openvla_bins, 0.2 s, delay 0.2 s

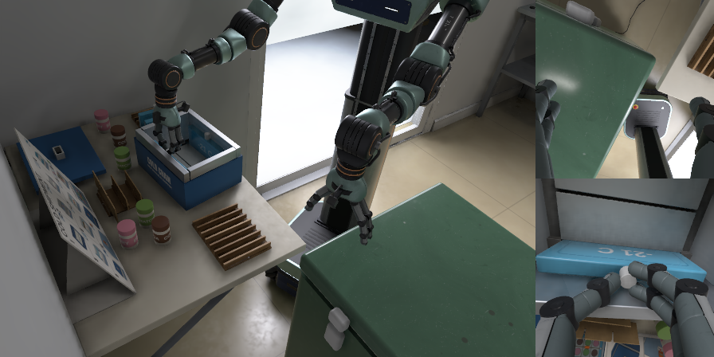R -301 -90 1324, -10 82 57, 80 40 -45, 6, tips 0 -12 146, 12 12 147, -12 11 146. L 159 96 999, -7 75 66, -81 -43 40, 126, tips 0 75 145, 12 -74 147, -12 -74 147. Base. Camera 1806, 7 -75 -66

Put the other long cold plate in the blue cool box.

128 111 119 128 135 134 35 128 124 128 128 132 128 128 132 128 128 128 128 128 128 128 255 128 128 128 128 128 128 128 128 128 128 128 128
